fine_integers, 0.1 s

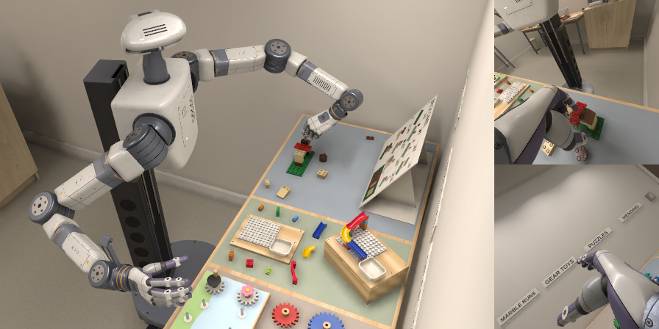R 253 -555 328, 93 35 9, 29 -87 39, 96, tips 15 -12 123, 21 106 124, 4 106 125, -13 107 122, -28 104 102. L 523 289 117, -16 30 -94, 89 46 -1, 27, tips 15 -18 124, 15 -76 125, 6 -44 74, -10 -40 66, -21 -39 60. Base. Camera 529 -1186 1206, -14 75 -64, 99 15 -4
25322,-55507,32767,19509,7854,22949,9600,1494,-1203,12307,2112,10564,12424,395,10632,12533,-1255,10667,12163,-2814,10436,10223,52258,28900,11744,-14716,-24198,-2484,2685,1529,-1779,12407,1482,-7560,12487,637,-4366,7393,-995,-3998,6597,-2112,-3939,5960,0,0,0

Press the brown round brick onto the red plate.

25337,-55522,32768,19520,7853,22944,9600,1492,-1200,12307,2113,10562,12425,393,10631,12533,-1256,10666,12164,-2815,10434,10224,52760,28786,11644,-12614,-25240,-2113,2694,1514,-1765,12406,1472,-7567,12488,636,-4363,7354,-997,-3996,6598,-2083,-3942,5973,1,-5,3
